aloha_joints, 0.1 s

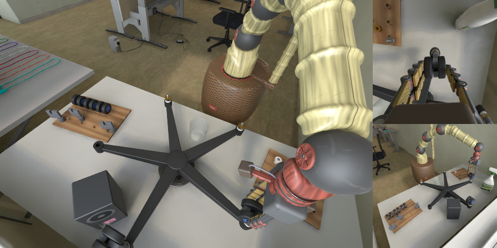R joints -36 38 16 57 0 68 -73, 641 438 215, 0 0 -100, 94 33 0, 49. Torso joints 184. Base. Camera 851 361 679, -48 -41 -78, -70 71 6
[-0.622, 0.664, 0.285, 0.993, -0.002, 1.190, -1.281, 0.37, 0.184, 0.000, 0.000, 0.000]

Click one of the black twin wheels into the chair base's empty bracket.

[-0.622, 0.671, 0.298, 1.003, 0.000, 1.171, -1.283, 0.30, 0.184, 0.000, 0.000, 0.000]
